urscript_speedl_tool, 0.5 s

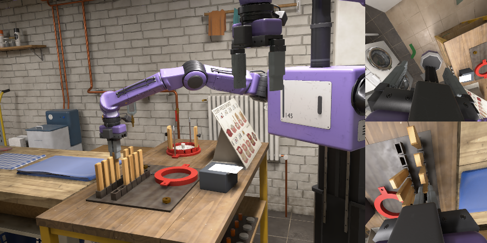R -287 360 1256, 0 100 0, -93 0 38, 11. L 149 58 679, 0 100 0, -52 0 85, 94. Base. Camera 494, -1 19 98, 100 6 0

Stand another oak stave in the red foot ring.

speedl(in_tool([-0.051, -0.005, -0.191, 0.01, -0.01, 0.50]), a=5) # right
rq_move(255) # right
speedl(in_tool([0.000, 0.000, 0.000, 0.00, 0.00, 0.00]), a=5) # left
rq_move(0) # left
set_base([0.000, 0.000, 0.000])
